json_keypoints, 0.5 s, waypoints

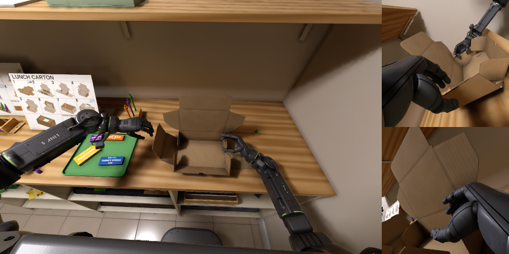R 493 -128 88, 3 99 -11, 92 1 39, 44, tips 12 13 105, 18 77 107, 3 61 106, -9 64 105, -32 103 72. L 466 208 160, 17 -40 -90, -20 88 -43, 29, tips 13 -18 105, 18 -59 106, 3 -59 106, -11 -59 102, -23 -62 92. Base. Head 3 50. Camera 128 6 631, 64 3 -77, 5 -100 0
{"right": {"points": [489.0, -247.1, 100.7, 463.8, -128.3, 75.4, 522.2, -127.5, 100.3], "thumb": [12.2, 13.2, 104.6], "index": [18.5, 77.2, 107.5], "middle": [3.3, 61.3, 105.7], "ring": [-9.4, 64.4, 104.5], "little": [-32.4, 103.4, 71.9]}, "left": {"points": [445.0, 255.9, 267.9, 460.9, 229.1, 149.4, 470.6, 186.1, 170.6], "thumb": [12.6, -17.9, 104.8], "index": [17.6, -59.4, 105.6], "middle": [3.2, -59.4, 105.8], "ring": [-10.5, -59.5, 102.4], "little": [-23.2, -62.1, 91.6]}, "base": [0.0, 0.0, 0.000], "head": [0.053, 0.872]}

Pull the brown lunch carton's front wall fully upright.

{"right": {"points": [489.5, -247.6, 96.3, 465.2, -128.6, 72.6, 521.4, -128.0, 95.4], "thumb": [12.3, 13.3, 104.6], "index": [18.4, 71.7, 107.6], "middle": [3.3, 61.5, 106.0], "ring": [-11.0, 61.5, 104.5], "little": [-32.8, 104.7, 69.6]}, "left": {"points": [396.1, 124.9, 276.0, 418.1, 139.5, 157.0, 420.5, 96.1, 160.0], "thumb": [12.5, -20.9, 104.3], "index": [17.6, -57.0, 105.1], "middle": [3.2, -56.9, 104.8], "ring": [-10.5, -58.6, 102.4], "little": [-23.1, -60.4, 91.7]}, "base": [0.0, -0.1, 0.000]}
